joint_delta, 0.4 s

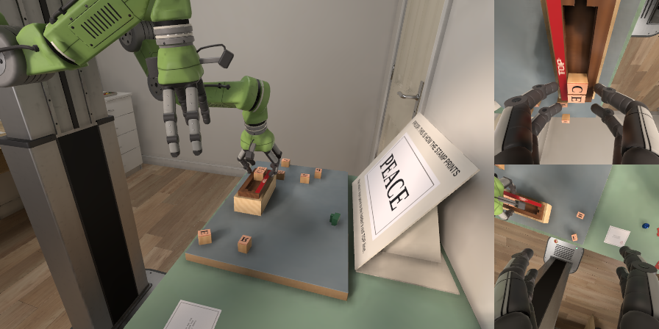R joints -11 -55 94 80 120 154 -162, 369 -120 1064, 4 10 -99, 33 -94 -7, 126, tips 18 -74 147, 18 74 147, -18 74 147, -18 -74 147. L joints -18 -19 44 70 24 -127 59, 421 182 866, 0 37 -93, -100 1 1, 52, tips 18 33 146, 18 -35 147, -18 -31 146, -18 32 146. Torso joints 817. Base. Camera 620 -554 1212, -29 87 -40, 95 31 -1

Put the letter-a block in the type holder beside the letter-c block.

R500501500499500500500500 L586484522537499488411496t500500500i500503500m500500500r500500500 B500500500
